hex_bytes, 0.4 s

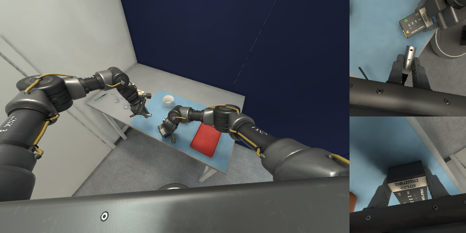R -58 744 399, -17 95 26, -83 0 -56, 60. L -179 595 450, 31 95 -3, -12 0 -99, 17. Base. Camera 1586, 0 81 59, 100 0 0

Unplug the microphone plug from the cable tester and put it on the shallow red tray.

8008008008008008004189677B07759167F84A6FFF800800800
